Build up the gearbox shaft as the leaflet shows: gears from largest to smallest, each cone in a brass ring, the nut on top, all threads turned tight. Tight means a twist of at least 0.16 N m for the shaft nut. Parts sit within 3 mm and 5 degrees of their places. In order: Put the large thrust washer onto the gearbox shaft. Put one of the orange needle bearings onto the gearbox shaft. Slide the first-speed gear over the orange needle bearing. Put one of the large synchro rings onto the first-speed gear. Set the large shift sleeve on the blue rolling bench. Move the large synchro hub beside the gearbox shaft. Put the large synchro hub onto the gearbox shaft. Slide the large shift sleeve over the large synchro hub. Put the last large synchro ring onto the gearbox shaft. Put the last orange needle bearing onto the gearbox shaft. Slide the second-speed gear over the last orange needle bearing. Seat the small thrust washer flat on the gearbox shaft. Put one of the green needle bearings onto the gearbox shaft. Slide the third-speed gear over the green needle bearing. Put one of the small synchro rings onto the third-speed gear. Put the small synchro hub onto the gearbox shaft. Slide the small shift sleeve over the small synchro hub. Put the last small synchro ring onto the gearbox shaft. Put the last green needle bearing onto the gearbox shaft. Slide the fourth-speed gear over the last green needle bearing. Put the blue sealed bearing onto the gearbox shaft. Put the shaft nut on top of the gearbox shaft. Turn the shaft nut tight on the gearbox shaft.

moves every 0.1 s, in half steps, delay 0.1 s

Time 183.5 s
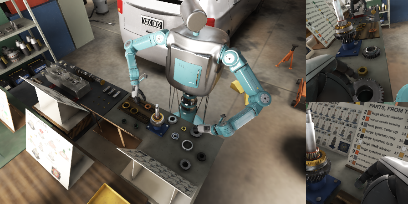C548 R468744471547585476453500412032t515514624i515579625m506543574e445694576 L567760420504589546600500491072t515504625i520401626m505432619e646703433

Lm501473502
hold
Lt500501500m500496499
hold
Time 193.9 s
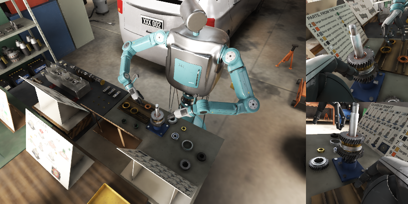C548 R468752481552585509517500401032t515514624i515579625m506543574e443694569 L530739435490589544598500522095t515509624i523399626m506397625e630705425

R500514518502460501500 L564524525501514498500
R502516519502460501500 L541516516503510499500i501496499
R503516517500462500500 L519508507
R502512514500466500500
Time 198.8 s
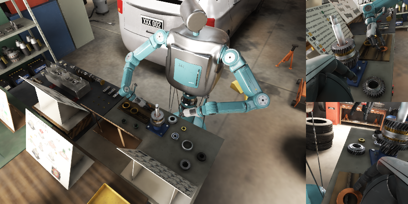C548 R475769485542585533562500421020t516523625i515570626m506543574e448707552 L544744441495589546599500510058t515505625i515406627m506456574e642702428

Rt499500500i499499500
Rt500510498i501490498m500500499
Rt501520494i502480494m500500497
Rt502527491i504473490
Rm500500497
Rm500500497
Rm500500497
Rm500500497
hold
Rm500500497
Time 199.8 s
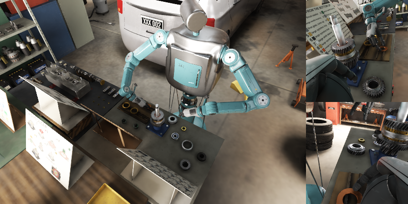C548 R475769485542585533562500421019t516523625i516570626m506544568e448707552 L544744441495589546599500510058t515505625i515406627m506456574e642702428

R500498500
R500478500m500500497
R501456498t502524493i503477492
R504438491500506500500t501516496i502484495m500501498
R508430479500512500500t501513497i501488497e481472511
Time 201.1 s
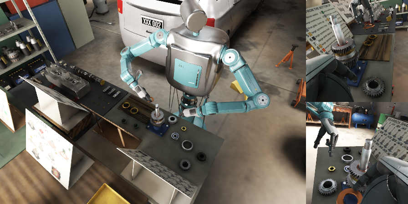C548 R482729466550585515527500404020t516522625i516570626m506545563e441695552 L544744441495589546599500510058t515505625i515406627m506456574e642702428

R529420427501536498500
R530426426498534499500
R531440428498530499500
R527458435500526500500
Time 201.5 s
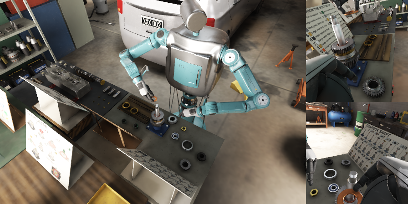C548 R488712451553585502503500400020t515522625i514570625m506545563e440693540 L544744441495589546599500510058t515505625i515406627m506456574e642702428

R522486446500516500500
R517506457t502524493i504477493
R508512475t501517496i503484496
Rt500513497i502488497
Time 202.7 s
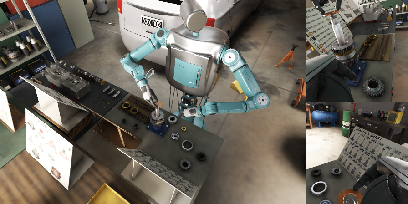C548 R493711438553585496491500400020t515523624i515570626m506545563e444695528 L544744441495589546599500510059t515505625i515406627m506456574e642702428

R500538500
R500530500
R497516501
hold
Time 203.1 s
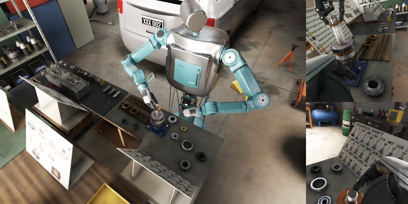C548 R493718438553585496491500400020t515523624i515570626m506545563e445698529 L544744441495589546599500510059t515505625i515406627m506456574e642702428

R500500500
R503500499
R504502500
hold
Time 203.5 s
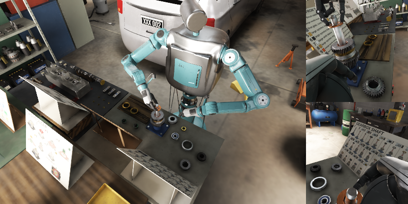C548 R493718438553585495491500400020t515522624i515570626m506545563e445698530 L544744441495589546599500510059t515505625i515406627m506456574e642702428

hold
R498502499
R496504498
hold
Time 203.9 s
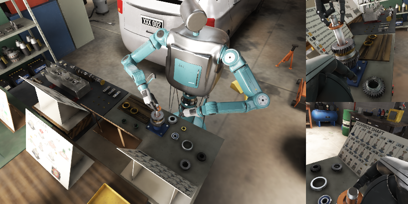C548 R493719438553585496491500400020t515522624i515570625m506545563e445698530 L544744441495589546599500510059t515505625i515406627m506456574e642702428

R500502500
R503504499t500516496i502485496
R504504500t501519495i503483495
Rt501521494i503480494
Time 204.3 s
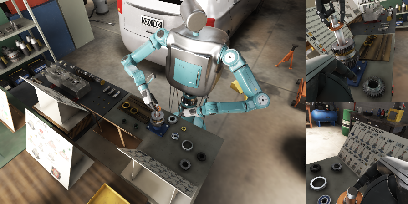C548 R493719438553585495491500400020t516522624i515569625m506545563e445698530 L544744441495589546599500510059t515505625i515406627m506456574e642702428

R503506499t501524493i503478493
R500508500t502526492i503475492
R500512500t502528492i503474491
R500514500i504474491
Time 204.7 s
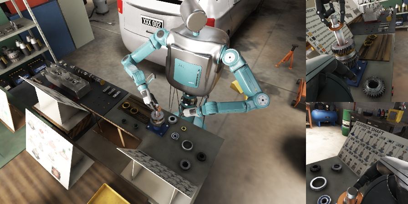C548 R493719438553585495491500400020t515522624i515569625m506545563e445698530 L544744441495589546599500510059t515505625i515405627m506456574e642702428

hold
hold
R502508501t501525493i503478493m500500501
R504502502t500513497i501490497m500499505
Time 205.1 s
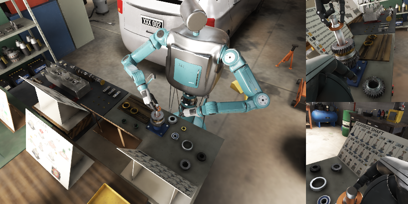C548 R493719438553585495491500400020t516522625i516569625m506545563e445698530 L544744441495589546599500510059t515505625i515405627m506456574e642702428

Rt499499500i500504500m500499509
R503502499t499494500i499509500m500501507
Rt499492500i499510500m500500506
Rt499492500i500508500
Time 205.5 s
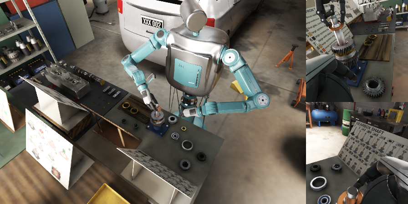C548 R493719438553585495491500400022t516521624i515573625m506544571e445698530 L544744441495589546599500510059t515505625i515405627m506456574e642702428

Rt499494500i500502500
Rt500499500m500500501
Rt500501500
Rt500502500i500499500
hold
R496492503
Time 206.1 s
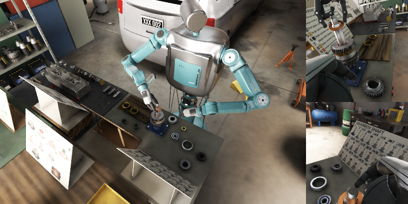C548 R493719437553585495491500400032t515514625i515579625m506544574e445698530 L544744441495589546599500510059t515505625i515405627m506456574e642702428

R493480505
R488476512
R481486520
R478496527
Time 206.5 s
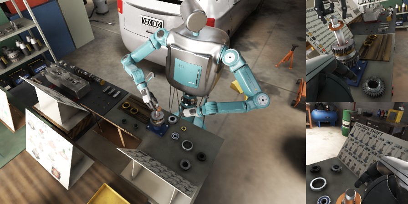C548 R492716439553585495491500400031t515515625i515578625m506544574e444697531 L544744441495589546599500510059t515505625i515405627m506456574e642702428

R484500532
R491502531
R498506526
R501508516 Li500497499
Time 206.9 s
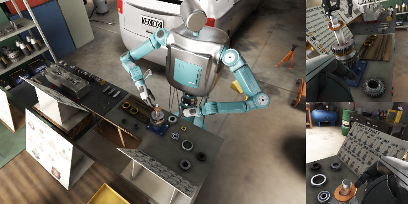C548 R489716445552585495491500400031t515515625i515578625m506544574e441696539 L544744441495589546599500510059t515505625i515405627m506456574e642702428

R499508506
R500506500
R500506500
R500506500
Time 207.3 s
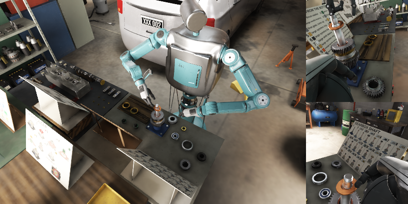C548 R489717447553585495491500400031t515515625i515578625m506544574e442696540 L544744441495589546599500510058t515505625i515406627m506456574e642702428

R500506500
R500506500
hold
hold
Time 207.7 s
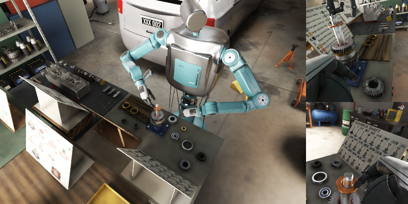C548 R489718447553585495491500400031t515515625i515578625m506544574e442696540 L544744441495589546599500510058t515505625i515406627m506456574e642702428

hold
R502498483t500505500i500495500e499494484
R505496467
R511498463t500505500i500495500
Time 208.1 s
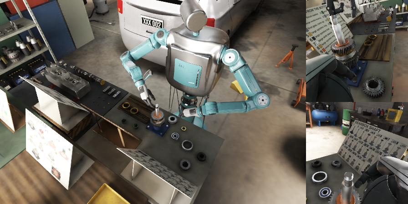C548 R489718446553585495491500400030t515516625i515577625m506544574e442696539 L544744441495589546599500510058t515505625i515406627m506456574e642702428

R516500468t500501500i500499500
R519504474t501507499i501492499m500500499
R520510481t500502500i500498500m500499500
R513524491t500506499i500494499
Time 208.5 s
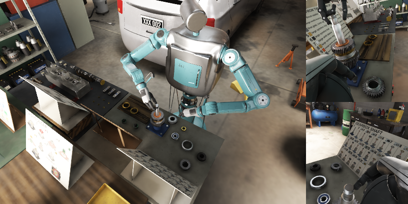C548 R492718439553585496491500400022t515521624i515572625m506544574e444697531 L544744441495589546599500510058t515505625i515406627m506456574e642702428

R504540497t500499500i500502500m500500501
R500550500t500499500
R500554500
R500546500
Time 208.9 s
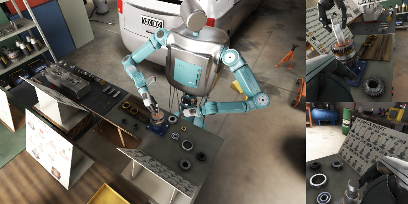C548 R493726438553585496491500400019t515523624i516570625m506543574e446700531 L544744441495589546599500510058t515505625i515406627m506456574e642702428

R500534500
R500522500
R500518500
R500516500
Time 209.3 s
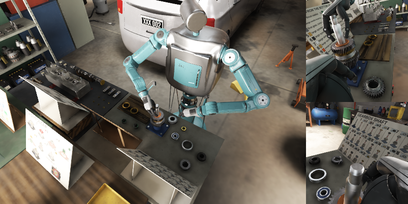C548 R493734438553585496491500400020t515523624i516571625m506543575e447703533 L544744441495589546599500510058t515505625i515406627m506456574e642702428

R500516500
hold
hold
R502508501
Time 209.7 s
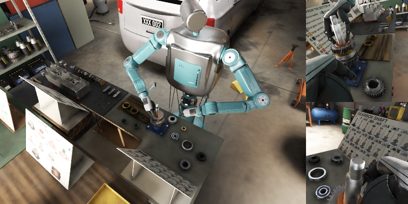C548 R493735437553585495491500400020t517523624i516571625m506543575e448704533 L544744441495589546599500510058t515505625i515406627m506456574e642702428

Rt498499500
hold
R495498502t497492500i499507500
R483482503t497491500
R462464504
R441454507t500498500
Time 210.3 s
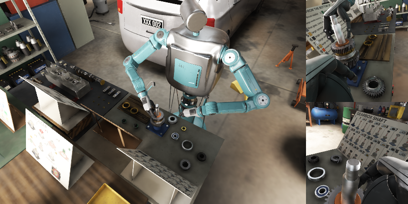C548 R490732438553585496491500400031t514515624i515577625m506543575e446702534 L544744441495589546599500510059t515505625i515406627m506456574e642702428

R424470509t501501500
R418500513
R421534517
R429562518501500503500
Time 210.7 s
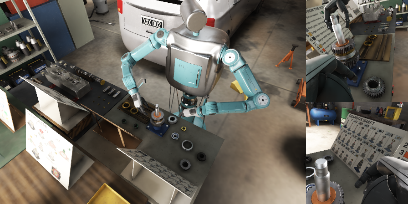C548 R476730440553585495491500400030t515516624i515578625m506543575e443698537 L544744441495589546599500510059t515505625i515406627m506456574e642702428

R438576518
R440582517501500503500
R440582517501500503500
R442580518
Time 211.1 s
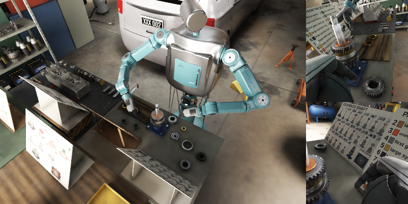C548 R461747444551586496491501400030t515516624i515578625m506543575e445702541 L544744441495589546599500510059t515505625i515406627m506456574e642702428

R449570517498500504500
R461556512
R474536507501502503500
R487516503
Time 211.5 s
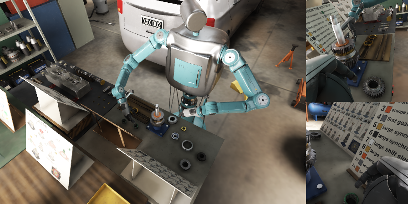C548 R452759447550586495491500400030t515516624i515578625m506543575e447705541 L544744441495589546599500510059t515505625i515406627m506456574e642702428

hold
hold
hold
R505514485
R511530470
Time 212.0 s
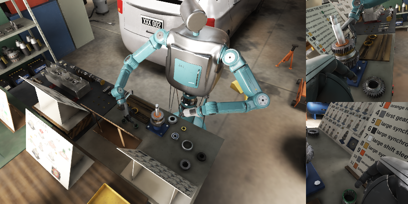C548 R451760447550587496491500400030t515516624i515578625m506543575e448706539 L544744441495589546599500510059t515505625i515405627m506456574e642702428

R511542463500498500500
R508544470
R504542482
R501536494
